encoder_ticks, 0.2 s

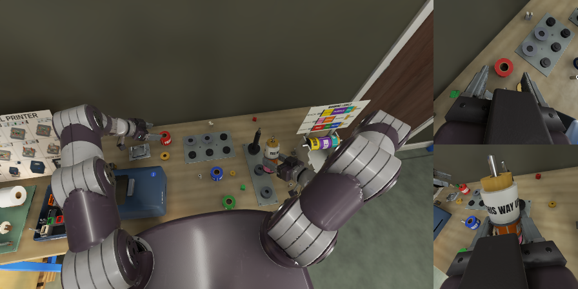R joints 56 53 42 99 -77 -66 -4, 380 -302 141, 79 42 -44, 38 -91 -18, 59. L joints 14 77 1 69 -112 -43 49, 613 181 119, 33 -57 -75, -87 -50 0, 71. Torso joints 891. Base. Camera 12 -12 902, 52 -9 -85, -16 -99 0
2681,2651,2527,3175,1173,1293,2007,59,2209,2929,2058,2833,779,1555,2604,71,891,0,0,2048

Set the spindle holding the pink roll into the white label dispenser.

2715,2638,2486,3197,1130,1312,2148,45,2209,2930,2058,2833,779,1555,2604,71,891,0,0,2048
